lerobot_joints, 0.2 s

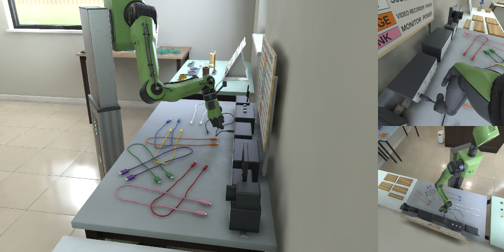R joints -13 30 109 -95 141, 364 -402 80, 46 0 -89, -53 -81 -27, 11, tips 17 28 106, 17 66 108, 6 43 74, -10 40 66. Torso joints 831. Base. Camera -375 -1499 663, 41 82 -41, 89 -45 0
{"j1.pos": -12.6, "j2.pos": 30.2, "j3.pos": 109.2, "j4.pos": -95.3, "j5.pos": 140.7, "grip.pos": 12, "thumb_x.pos": 17.1, "thumb_y.pos": 28.4, "thumb_z.pos": 106.2, "index_x.pos": 17.3, "index_y.pos": 66.0, "index_z.pos": 107.9, "middle_x.pos": 6.2, "middle_y.pos": 43.5, "middle_z.pos": 74.1, "ring_x.pos": -10.0, "ring_y.pos": 40.2, "ring_z.pos": 65.7, "t1.pos": 830.7, "forward.pos": 0.0, "left.pos": 0.0, "turn_left.pos": 0.0}

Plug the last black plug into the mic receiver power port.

{"j1.pos": -12.5, "j2.pos": 30.2, "j3.pos": 109.2, "j4.pos": -95.3, "j5.pos": 140.6, "grip.pos": 12, "thumb_x.pos": 17.4, "thumb_y.pos": 28.1, "thumb_z.pos": 106.2, "index_x.pos": 17.1, "index_y.pos": 65.6, "index_z.pos": 107.9, "middle_x.pos": 6.2, "middle_y.pos": 43.7, "middle_z.pos": 74.0, "ring_x.pos": -10.0, "ring_y.pos": 40.2, "ring_z.pos": 65.2, "t1.pos": 830.7, "forward.pos": 0.2, "left.pos": 0.0, "turn_left.pos": -0.4}
